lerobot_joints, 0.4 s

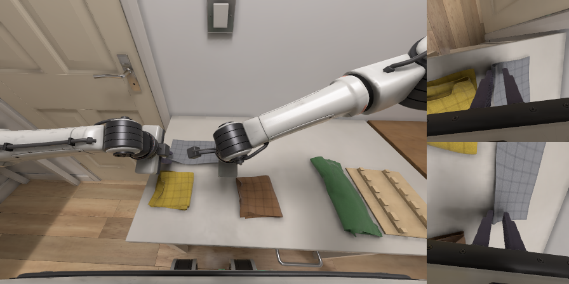R joints 104 16 -115 117 -115 73 20, 449 -40 830, 46 -2 -89, 89 -3 46, 22. L joints 81 49 -93 128 53 -81 -10, 457 169 830, 46 -2 -89, 89 -3 46, 22. Torso joints 293. Base. Head 0 48. Camera 149 0 1260, 67 0 -74, 0 -100 0
{"right_j1.pos": 104.3, "right_j2.pos": 15.8, "right_j3.pos": -115.1, "right_j4.pos": 117.2, "right_j5.pos": -115.3, "right_j6.pos": 72.6, "right_j7.pos": 20.1, "right_grip.pos": 18, "left_j1.pos": 81.1, "left_j2.pos": 49.4, "left_j3.pos": -92.6, "left_j4.pos": 128.2, "left_j5.pos": 52.9, "left_j6.pos": -80.8, "left_j7.pos": -9.6, "left_grip.pos": 18, "t1.pos": 292.8, "forward.pos": 0.0, "left.pos": 0.0, "turn_left.pos": 0.0, "pan.pos": 0.1, "tilt.pos": 48.1}

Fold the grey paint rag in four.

{"right_j1.pos": 106.7, "right_j2.pos": 19.1, "right_j3.pos": -112.0, "right_j4.pos": 118.8, "right_j5.pos": -107.2, "right_j6.pos": 73.1, "right_j7.pos": 15.0, "right_grip.pos": 18, "left_j1.pos": 84.4, "left_j2.pos": 47.9, "left_j3.pos": -90.2, "left_j4.pos": 127.2, "left_j5.pos": 62.4, "left_j6.pos": -83.8, "left_j7.pos": -14.7, "left_grip.pos": 18, "t1.pos": 292.8, "forward.pos": 0.0, "left.pos": 0.0, "turn_left.pos": 0.0, "pan.pos": 0.2, "tilt.pos": 48.1}
